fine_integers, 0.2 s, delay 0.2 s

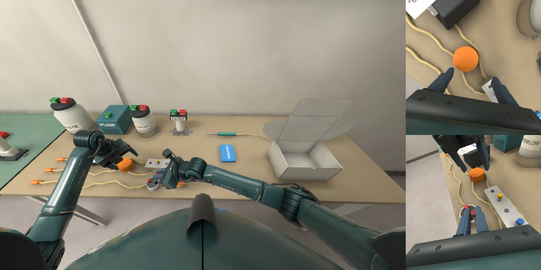R 392 186 78, 22 79 -57, 96 -27 1, 12. L 463 346 77, 28 -5 -96, 62 -75 22, 86. Base. Head 0 45. Camera 111 0 588, 71 0 -70, 0 -100 0
39236,18555,7841,-18897,-14448,-9953,1166,46271,34623,7668,27877,10353,3705,8594,0,0,0,-11,7815

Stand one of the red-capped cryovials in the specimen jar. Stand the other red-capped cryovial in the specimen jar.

39242,18562,7851,-18901,-14451,-9953,49,48273,37231,7735,26240,16767,610,8594,1,-2,0,-25,7811
